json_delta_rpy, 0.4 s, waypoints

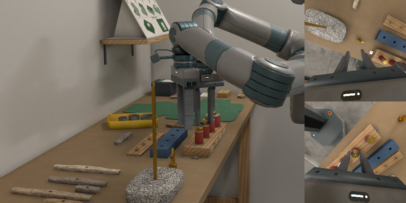R 405 203 891, 0 0 -100, 80 61 0, 37. L 405 462 942, 0 0 -100, 52 -85 0, 45. Base. Camera 47 1859 1290, 31 -93 -19, -95 -31 -2

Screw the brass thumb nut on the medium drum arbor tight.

{"right": {"position": {"x": 0.0, "y": 0.0, "z": 12.0}, "rotation": {"roll": 0.0, "pitch": -0.1, "yaw": 0.3}}, "left": {"position": {"x": 0.1, "y": -0.9, "z": -0.4}, "rotation": {"roll": 0.3, "pitch": 0.0, "yaw": 0.0}}, "base": {"forward": 0.0, "left": 0.2, "turn_left": 0.0}}
